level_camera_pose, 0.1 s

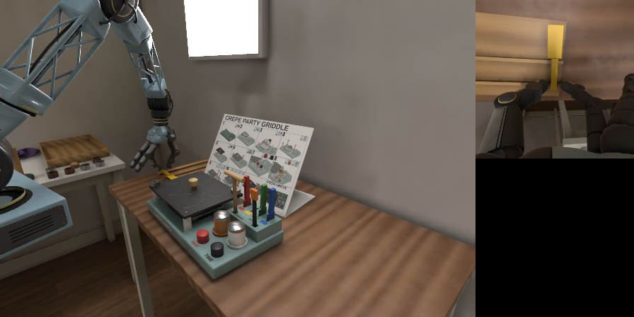R -337 427 1125, -5 100 -5, -78 -7 -62, 23, tips 0 -24 176, 30 124 157, 0 22 178, -30 124 157. Base. Camera 484, -1 34 94, 100 3 0
R416607531495600495422493438023t500500500i500500500m500500500r500500500 B500500500

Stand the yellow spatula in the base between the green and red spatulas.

R415610531495600495422493438024m500501500
